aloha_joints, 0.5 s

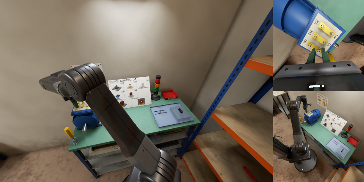R joints -82 50 50 0 80 99, 213 629 244, 0 0 -100, -28 -96 0, 21. Torso joints 482. Base. Camera -89 37 739, 75 31 -59, 38 -93 0
[-1.433, 0.866, 0.874, -0.003, 1.399, 1.721, 0.19, 0.482, 0.000, 0.000, 0.000]

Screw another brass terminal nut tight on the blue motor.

[-1.433, 0.865, 0.875, -0.002, 1.397, 0.517, 0.19, 0.482, 0.000, 0.000, 0.000]
